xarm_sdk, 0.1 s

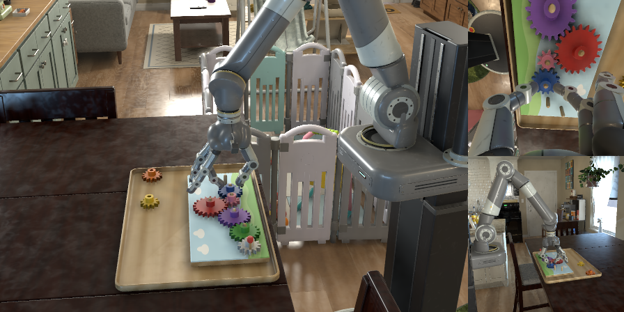R 474 -96 65, 0 0 -100, 99 -15 0, 28, tips 0 -27 175, 30 105 172, 0 24 178, -30 97 175. Base. Camera 816 1259 845, -22 -86 -45, -97 26 -1
arm.set_servo_cartesian([474.3, -96.1, 65.1, 180.0, -0.2, 81.2])
arm.set_gripper_position(154)
arm.move_thumb(0.0, -27.0, 175.2)
arm.move_index(30.3, 104.6, 172.4)
arm.move_middle(0.0, 24.0, 177.8)
arm.move_ring(-30.3, 96.7, 174.8)
base.move(0.0, 0.0, 0.0)

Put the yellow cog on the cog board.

arm.set_servo_cartesian([486.5, -98.2, 88.7, 179.9, -0.2, 81.5])
arm.set_gripper_position(161)
arm.move_thumb(0.0, -27.2, 176.2)
arm.move_index(30.3, 117.0, 163.2)
arm.move_middle(0.0, 24.9, 177.8)
arm.move_ring(-30.3, 116.2, 164.0)
base.move(0.1, 0.0, 0.0)
